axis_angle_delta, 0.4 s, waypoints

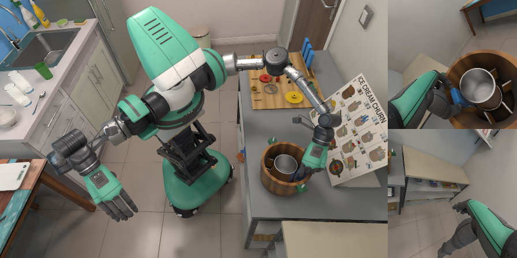R 348 -414 369, 0 0 -100, 100 -1 0, 96, tips 15 -12 123, 21 106 124, 4 106 125, -13 107 122, -28 104 102. L 630 163 139, 1 -2 -100, -33 94 -2, 24, tips 16 -20 124, 15 -73 125, 6 -45 63, -10 -43 56, -22 -42 51. Base. Camera 725 -352 1004, -52 31 -80, 65 75 -13

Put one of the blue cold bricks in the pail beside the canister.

right position: 0.0 0.0 0.0
left position: 0.0 0.1 -0.3; gripper: 2.6; thumb: 0.0 0.1 0.0; index: 0.0 -0.2 0.0; middle: 0.0 0.0 0.0; ring: 0.0 0.0 0.0; little: 0.1 0.0 0.0
base: 0.0 0.0 0.0
